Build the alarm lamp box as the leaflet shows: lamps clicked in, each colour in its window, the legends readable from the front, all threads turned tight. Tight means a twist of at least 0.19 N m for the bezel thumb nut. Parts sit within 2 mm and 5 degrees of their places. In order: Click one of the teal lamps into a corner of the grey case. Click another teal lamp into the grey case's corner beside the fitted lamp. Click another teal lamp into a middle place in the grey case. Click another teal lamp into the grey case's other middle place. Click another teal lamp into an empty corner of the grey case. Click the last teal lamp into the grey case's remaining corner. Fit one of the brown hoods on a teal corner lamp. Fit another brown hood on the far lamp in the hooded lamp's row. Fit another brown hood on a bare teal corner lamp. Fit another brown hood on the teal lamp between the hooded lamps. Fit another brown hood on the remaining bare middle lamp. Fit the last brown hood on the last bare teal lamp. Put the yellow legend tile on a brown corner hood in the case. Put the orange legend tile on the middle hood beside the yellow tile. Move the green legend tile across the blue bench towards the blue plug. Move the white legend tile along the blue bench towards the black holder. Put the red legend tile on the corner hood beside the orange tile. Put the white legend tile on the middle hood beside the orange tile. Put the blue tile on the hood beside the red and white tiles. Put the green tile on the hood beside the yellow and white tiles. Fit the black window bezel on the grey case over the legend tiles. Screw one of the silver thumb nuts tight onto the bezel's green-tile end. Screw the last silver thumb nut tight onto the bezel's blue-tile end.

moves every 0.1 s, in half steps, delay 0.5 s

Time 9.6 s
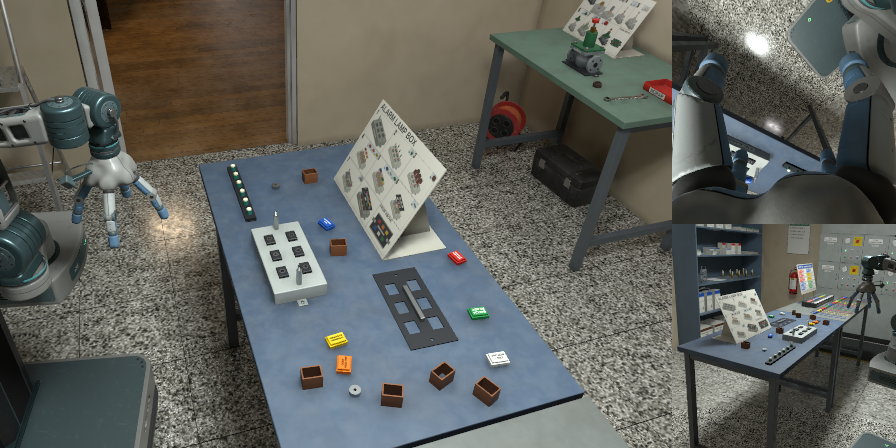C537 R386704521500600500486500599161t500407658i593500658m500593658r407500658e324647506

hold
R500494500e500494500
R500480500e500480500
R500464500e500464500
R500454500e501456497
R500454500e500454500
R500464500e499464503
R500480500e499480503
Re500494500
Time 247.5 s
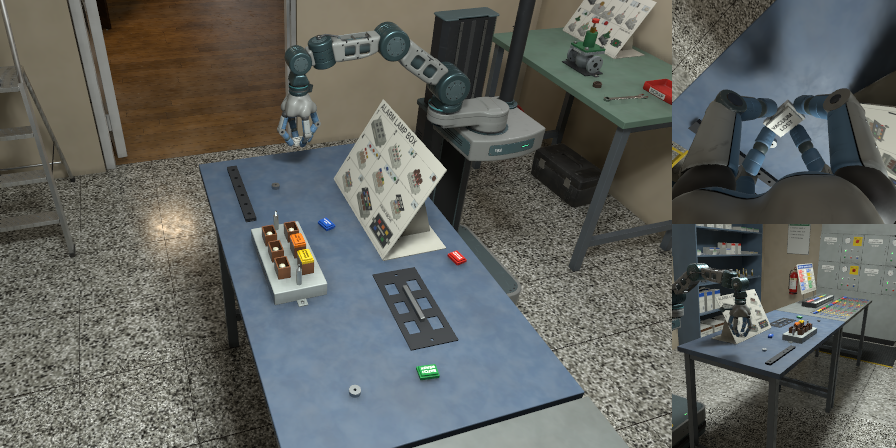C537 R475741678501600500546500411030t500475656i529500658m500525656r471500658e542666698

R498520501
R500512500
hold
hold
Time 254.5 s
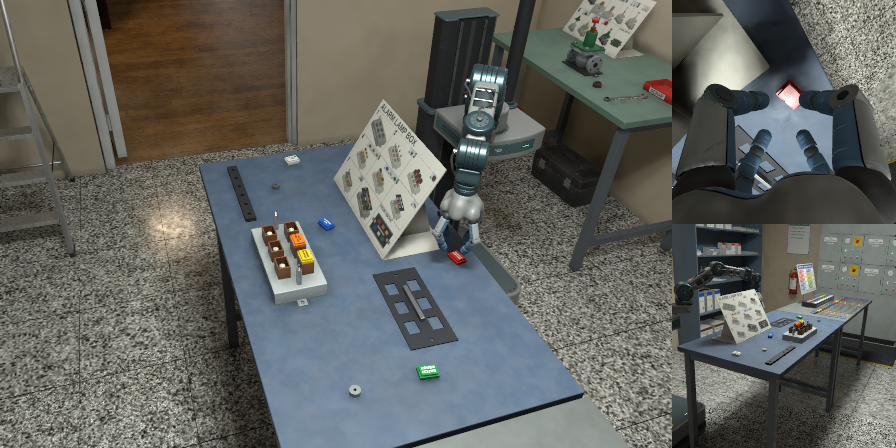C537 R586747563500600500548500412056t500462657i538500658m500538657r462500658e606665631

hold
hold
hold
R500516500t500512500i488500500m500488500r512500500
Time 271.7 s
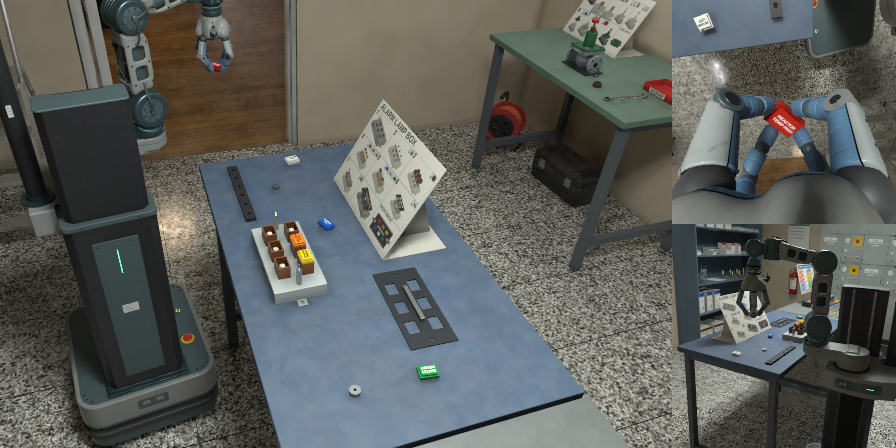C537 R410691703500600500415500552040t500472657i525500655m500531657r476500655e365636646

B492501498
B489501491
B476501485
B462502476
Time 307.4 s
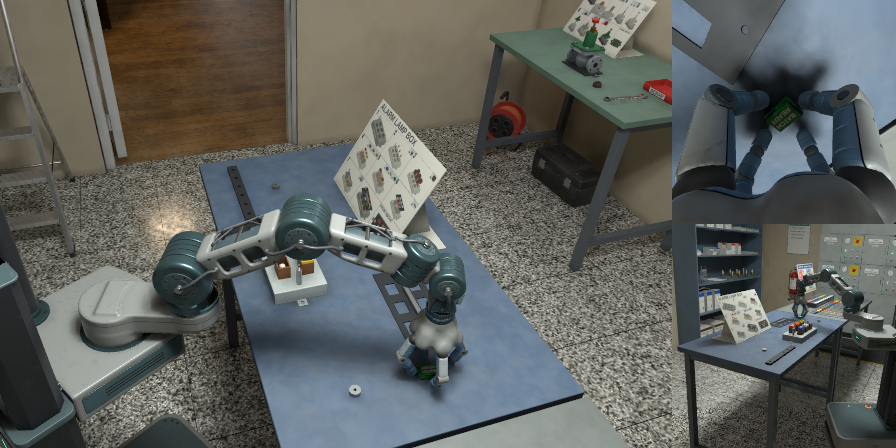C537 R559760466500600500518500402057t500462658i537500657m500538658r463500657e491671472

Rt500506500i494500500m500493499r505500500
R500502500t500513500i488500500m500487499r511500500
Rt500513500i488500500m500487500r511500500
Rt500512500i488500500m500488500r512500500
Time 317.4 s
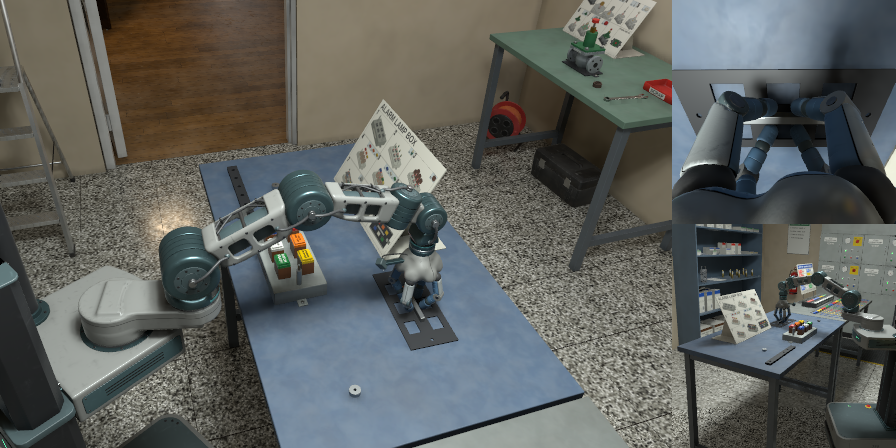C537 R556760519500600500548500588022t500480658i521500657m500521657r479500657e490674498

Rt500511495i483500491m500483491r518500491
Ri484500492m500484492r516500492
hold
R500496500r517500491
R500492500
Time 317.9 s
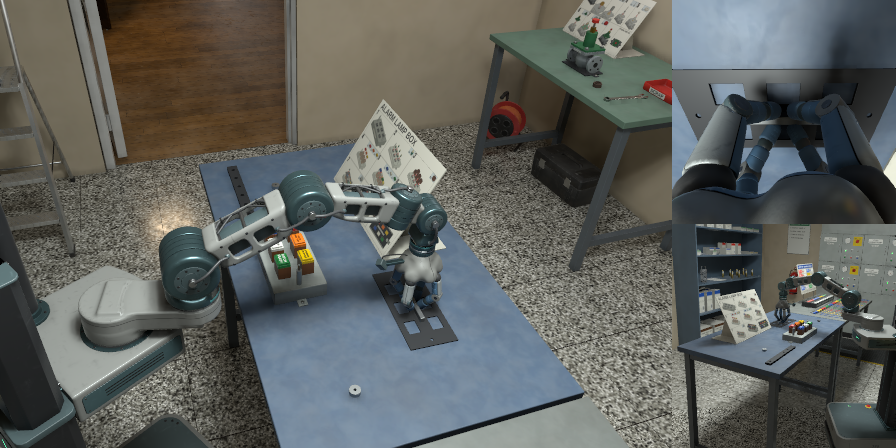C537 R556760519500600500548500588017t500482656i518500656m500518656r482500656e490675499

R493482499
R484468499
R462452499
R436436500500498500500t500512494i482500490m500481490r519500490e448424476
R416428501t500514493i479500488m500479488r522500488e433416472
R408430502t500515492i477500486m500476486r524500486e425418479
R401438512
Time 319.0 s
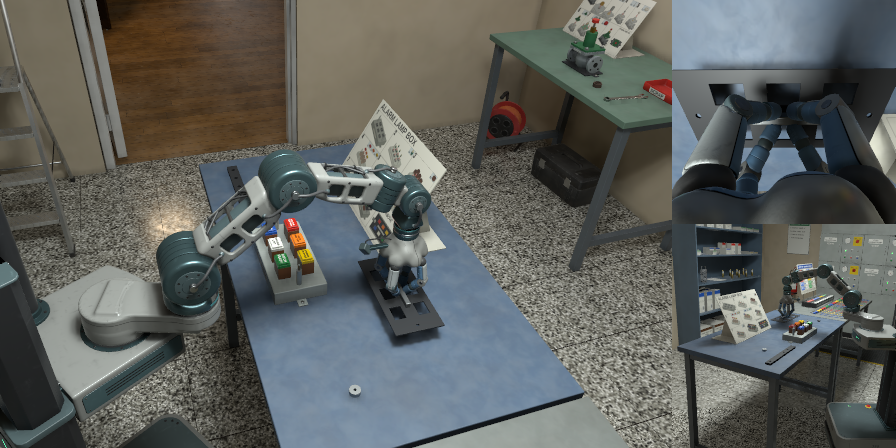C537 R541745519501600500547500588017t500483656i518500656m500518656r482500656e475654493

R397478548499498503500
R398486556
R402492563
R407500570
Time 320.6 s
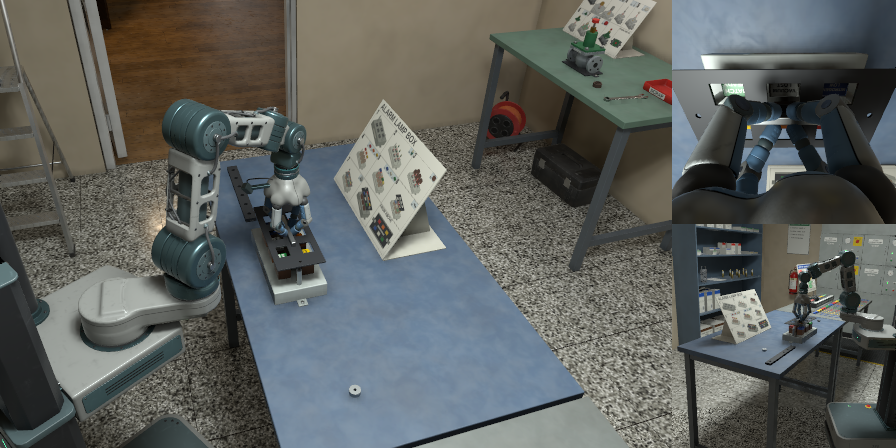C537 R476733554500600500545500590016t500483656i517500656m500518656r482500656e440637500

R497508499
R497510499
R500508500
R500510500
R500512500
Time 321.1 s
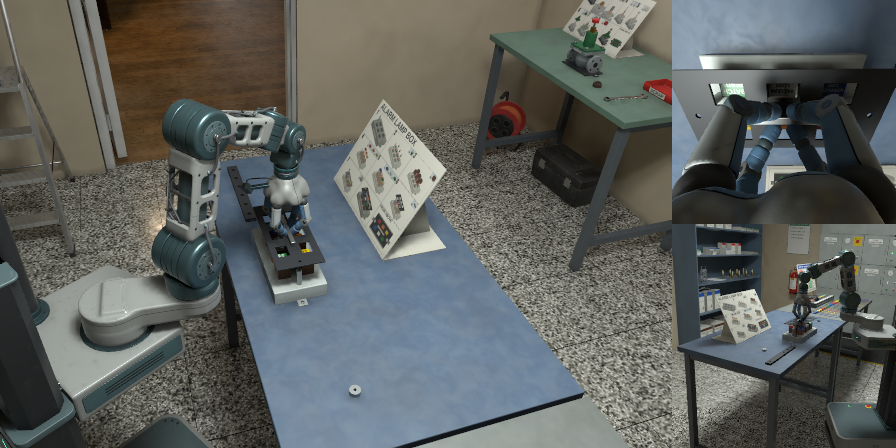C537 R476734554500600500545500589016t500483656i517500656m500518656r482500656e440637500

R500512500
R500510500
R500508500
R500508500
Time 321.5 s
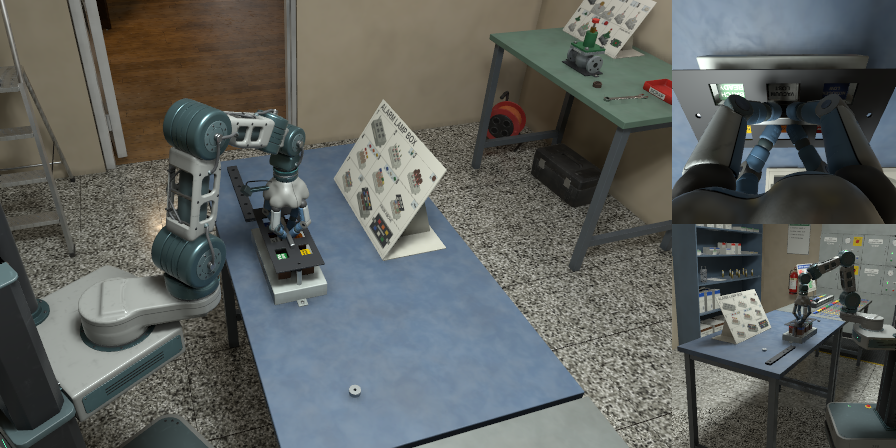C537 R476736554499600500545500589016t500483656i517500656m500518656r482500656e440638501

hold
hold
R500500500
hold
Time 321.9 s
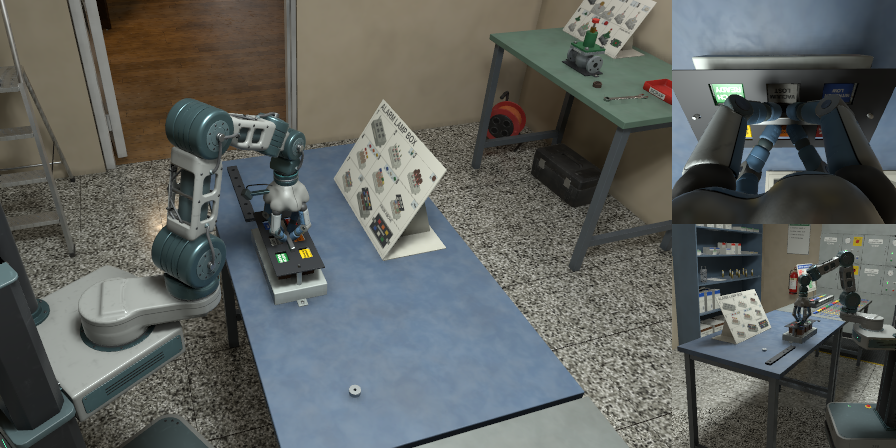C537 R476738554499600500545500590016t500483656i517500656m500518656r482500656e441638502

hold
Rt500507496i488500494m499488493r513500493
R500498500t500499500i499500500m500499500r499500500
Rt500498500i502500500m500502500r498500500
R500496500t500496500i504500500m500504500r496500500
R502482495t500489500i511500500m500511500r490500500
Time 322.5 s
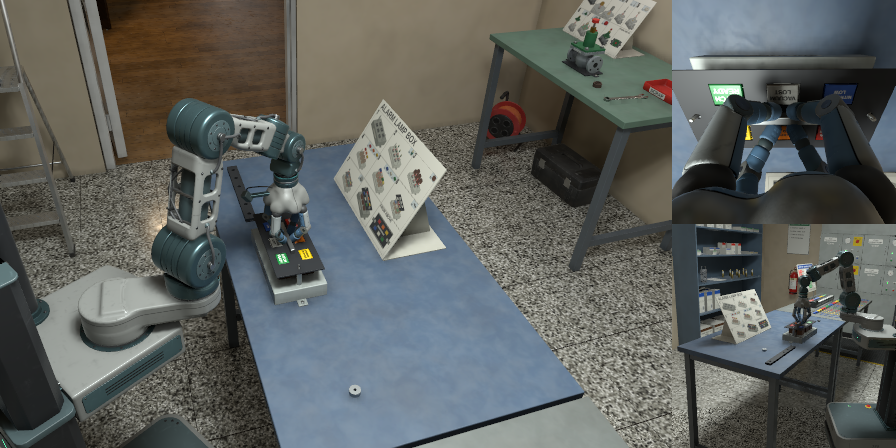C537 R476739554500600500545500590018t500482656i518500656m500519656r481500656e441638502

R506470484t500476500i526500500m500526500r475500500
R520470450t500471500i529500500m500529500r471500500e495496453
R534478419t500480500i521500500m500521500r479500500e498496436
R541486402500500500500i510500500m500510500r490500500
R542490399t500498501
R542492399
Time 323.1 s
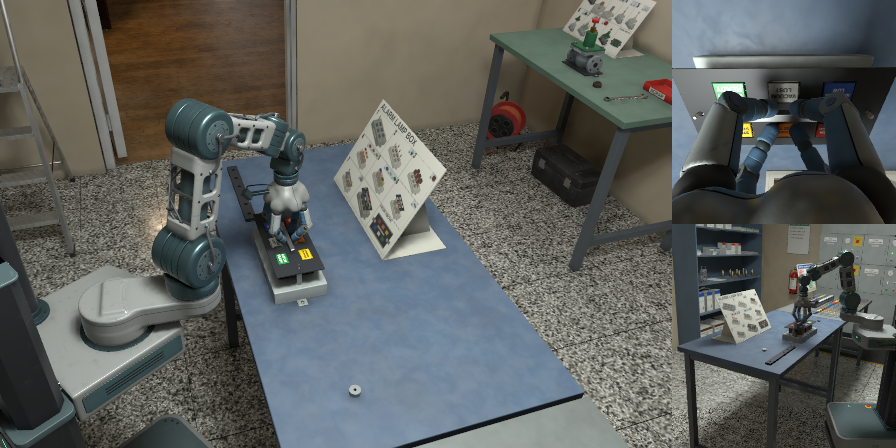C537 R476736552500600500545500590041t500470657i529500657m500530657r471500657e440637499

R543494397
R542500399
R541504400
R542508399
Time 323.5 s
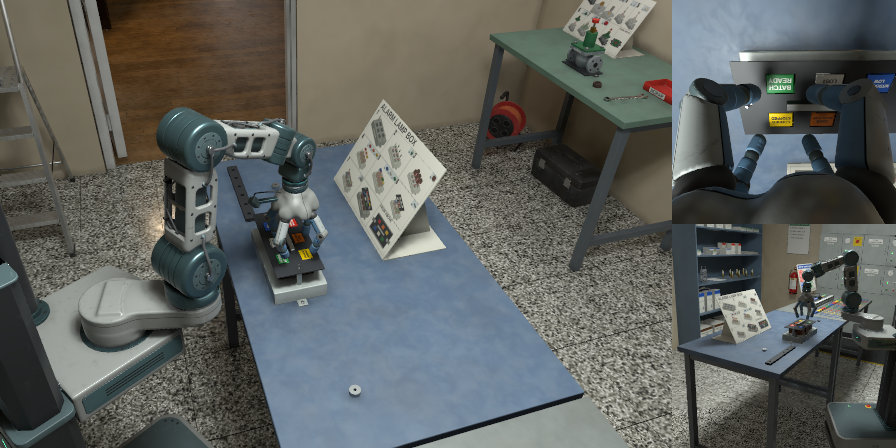C537 R484732534500600501544500590081t500450657i549500657m500550657r451500657e439637486

R542510399
R543516401
R541520402
R541524402
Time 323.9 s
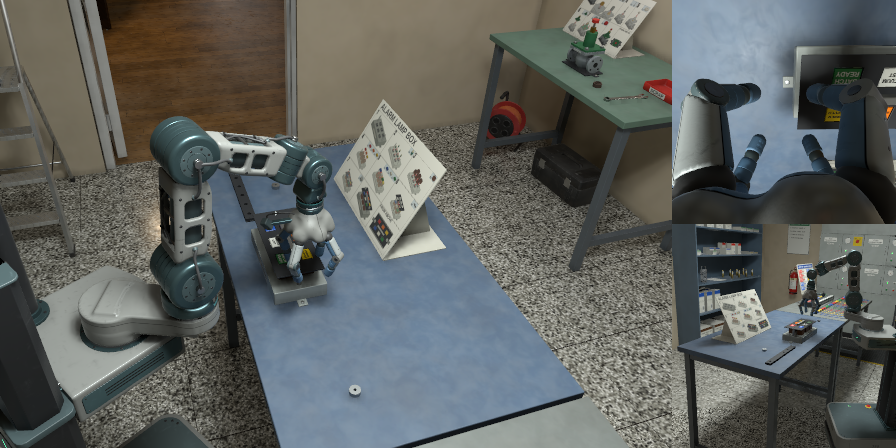C537 R494732512500600501544500590081t500450658i550500657m500550657r450500657e439636476

R541528402499500498500
R540536405
R540540407
R539544410
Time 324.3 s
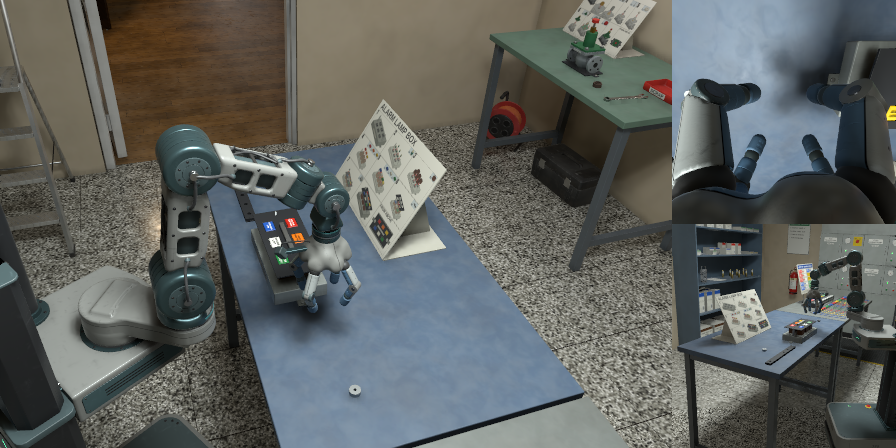C537 R503735491499600501544500590081t500450658i550500657m500550657r450500657e443637470

R536548414
R529546428
R522538445
R514526464
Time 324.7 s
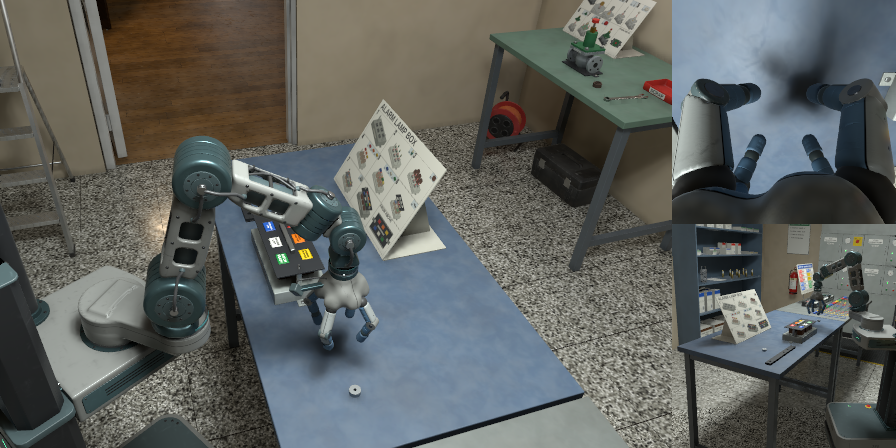C537 R512743471499600501544500590081t500450658i550500657m500550657r450500657e451639463

R510516480
R505508491
hold
hold
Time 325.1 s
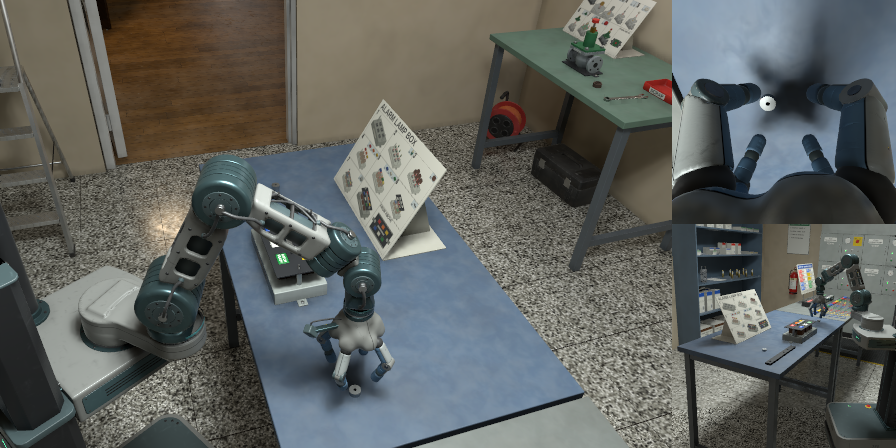C537 R518752456499600501544500590081t500450658i550500657m500550657r450500657e460644457

hold
R497510499t500512500i489500501m500489501r511500501
R494522496
R494528496t500512500i488500500m500488500r512500500
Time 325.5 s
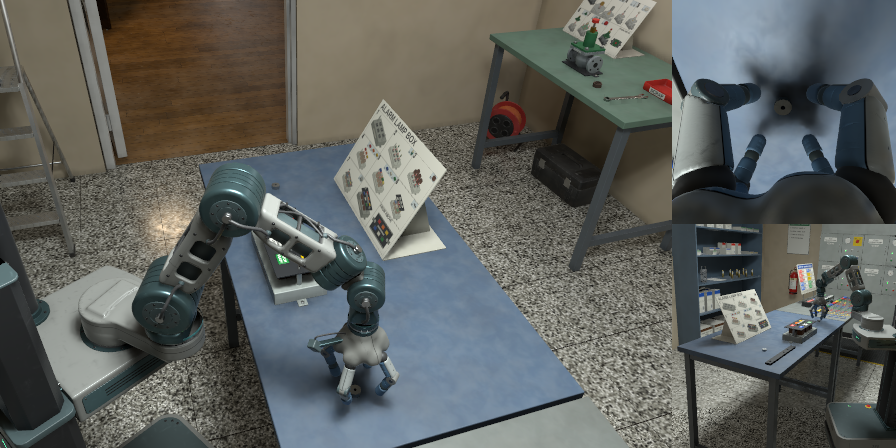C537 R520754453500600500544500590081t500450658i550500657m500550657r450500657e462645456

R496528497t500513500i487500500m500487500r513500500
R498520501t500513500i487500500m500487500r513500500
R500512500t500513500i487500500m500487500r513500500
Rt500513500i487500500m500487500r513500500
Rt500506500i488500500m500488500r512500500
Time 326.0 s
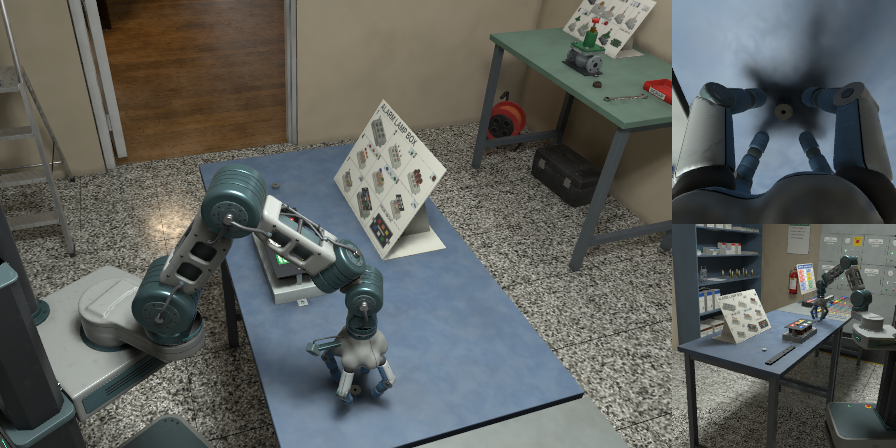C537 R519758452500600500544500590060t500461658i540500658m500540658r460500658e464646455

Rt500506500i494500500m500494500r506500500
Rt500502499i498500499m500498499r502500499
Rt500507496i492500495m500492495r508500495
Rt500510495i485500492m500485492r514500492
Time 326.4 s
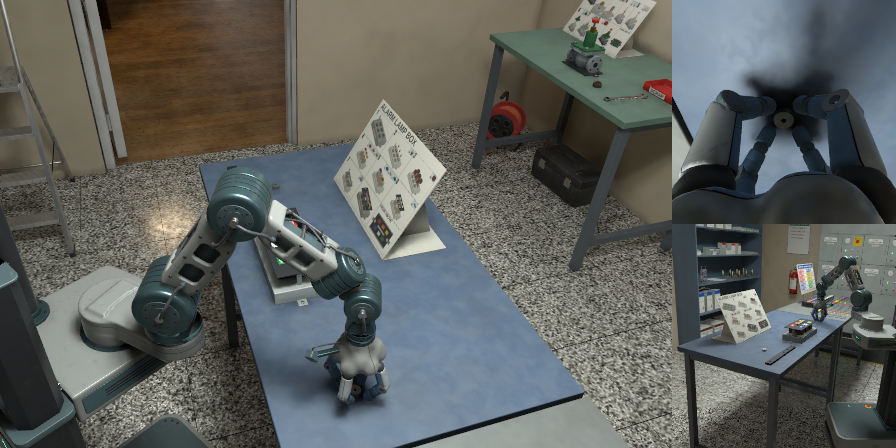C537 R519761452500600500544500590030t500477658i525500658m500526658r475500658e465647455

R500498500t500512494i482500491m500481490r517500491
R499492503i483500491
R497480508i483500491
R491466518500498500500m500481490
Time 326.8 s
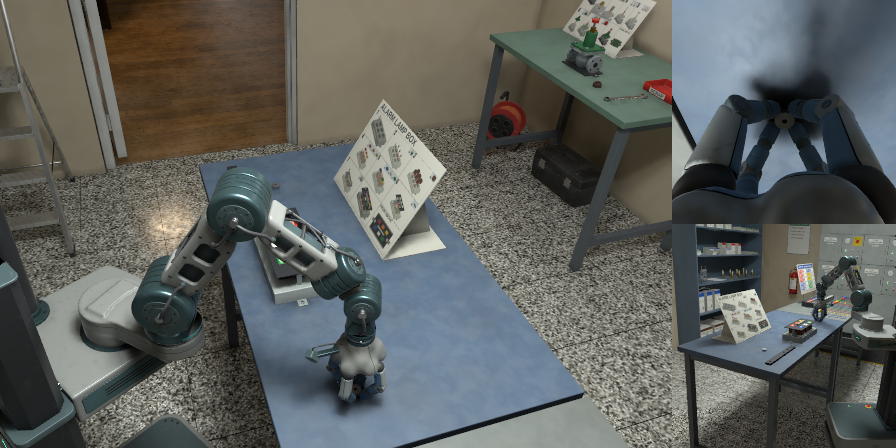C537 R519761452500600500544500590022t500481658i521500658m500521658r480500658e465647455

R483448537500486500500e459478511
R474434557500468500500
R470430570500446500500
R467434578498426501500
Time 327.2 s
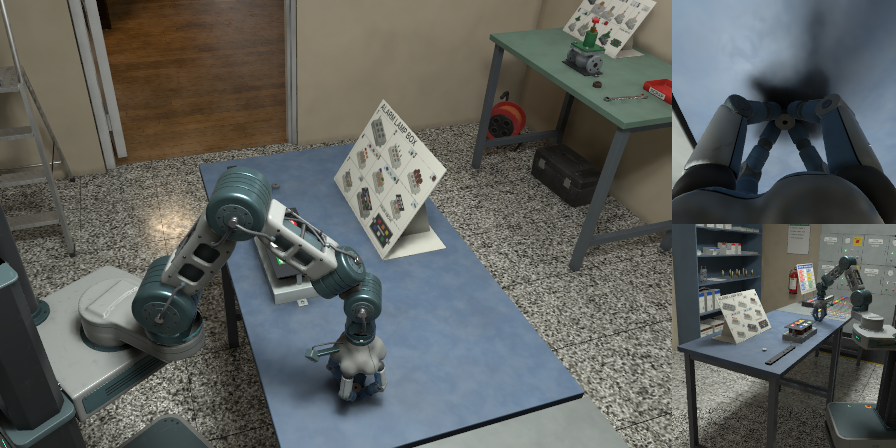C537 R518759453500600500544500590020t500482657i519500657m500521657r481500657e464646456

R464442582499416503500
R460450586501414502500
R460458591501416502500
R460466593501416502500
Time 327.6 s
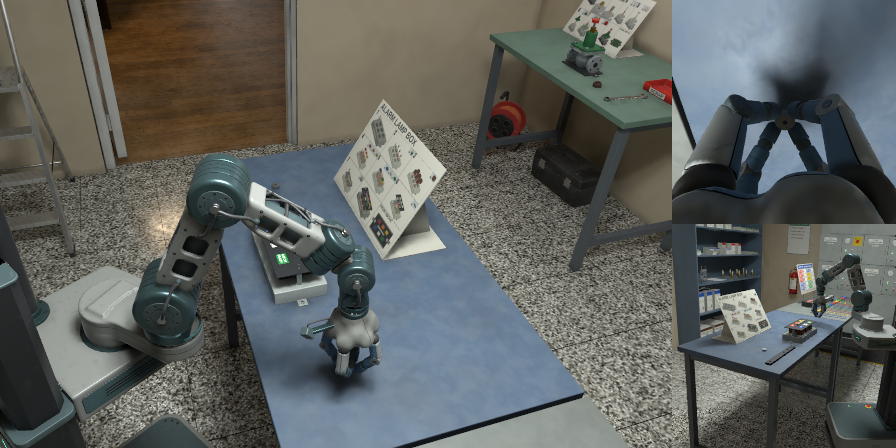C537 R514746463501600500524500597020t500482657i519500657m500521657r481500657e453641459

R460476595501416502500
R458482596500416500500
R456490597500416500500
R457498599501416502500
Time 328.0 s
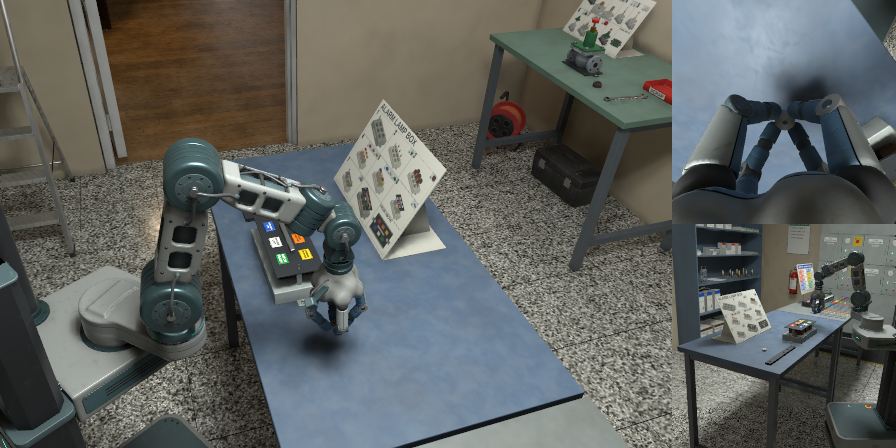C537 R505735481501600500463501593020t500482657i519500657m500521657r481500657e443638463

R459506598501420502500
R460510593500428500500
R466512577500456500500
R474510557
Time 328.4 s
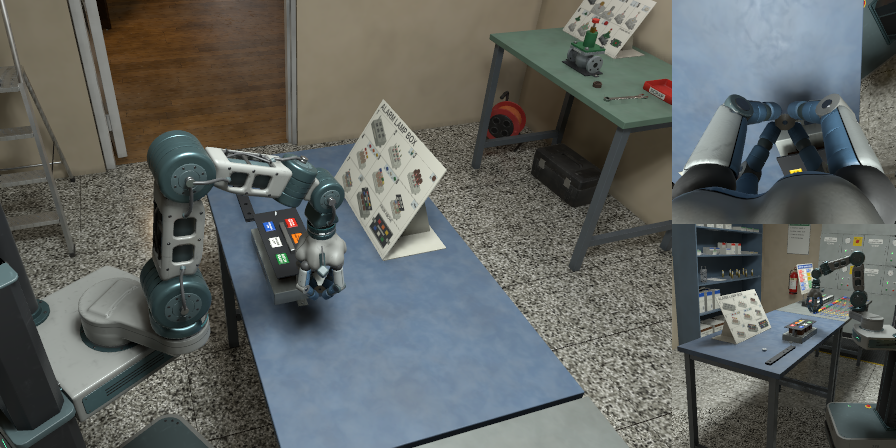C537 R496731501501600500416501554020t500482657i519500657m500521657r481500657e439637468

R483508537
R489506523
R494502512
hold
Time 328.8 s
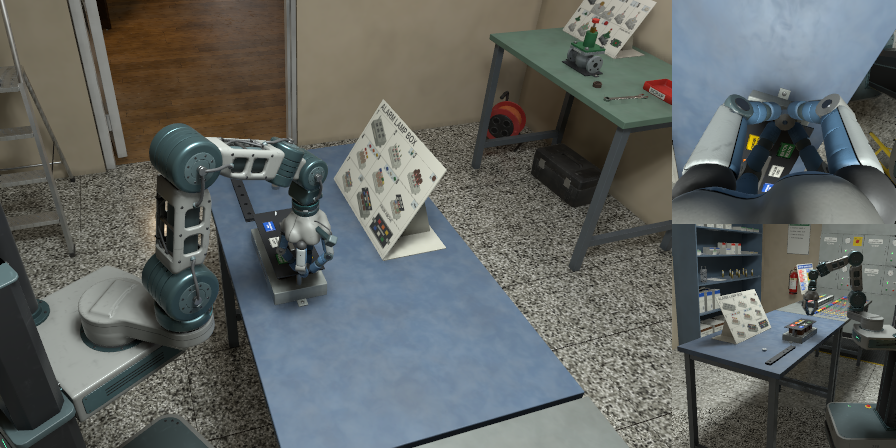C537 R488733520500600499400500508020t500482657i519500657m500521657r481500657e441637475

hold
hold
R504506498500490500500
R506510499500480500500
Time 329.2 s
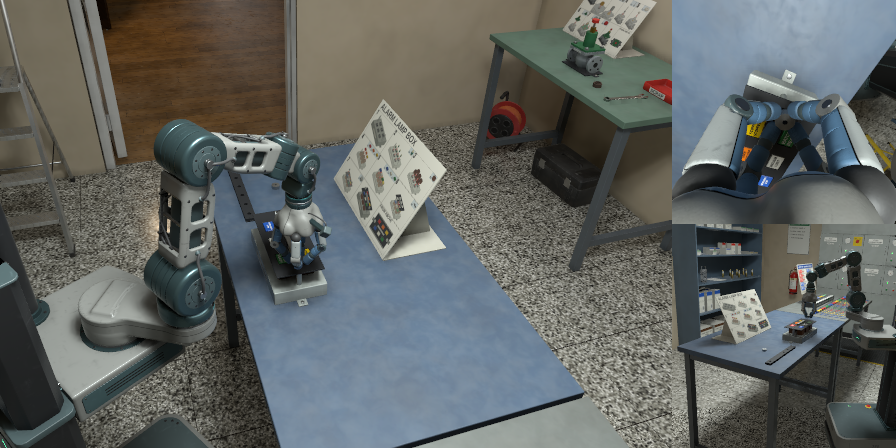C537 R485735526500600500400500508020t500482657i519500657m500521657r481500657e441637479

R504510500500474500500t500510495i483501491r516501492
R502510499500474500500i483501491r516501492
R500510500502476499500i483501491m500480490r516501492
R500510500500476500500i483501491m500481490r516501492
R499514498500476500500i484501491r516501491
